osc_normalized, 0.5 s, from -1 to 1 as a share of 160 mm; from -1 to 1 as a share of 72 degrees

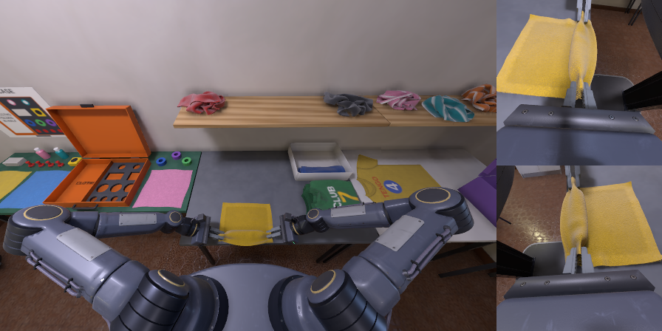R 314 -94 27, 0 75 -66, 100 1 0, 8. L 309 121 26, 0 -76 -65, -100 -1 1, 11. Base. Head 0 48. Camera 51 0 773, 67 0 -74, 0 -100 0

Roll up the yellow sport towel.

[0.022, 0.006, 0.243, 0.074, 0.003, 0.009, 0.93, 0.031, -0.006, 0.246, -0.063, -0.008, 0.006, 0.90, 0.000, 0.000, 0.000, 0.000, 0.000]
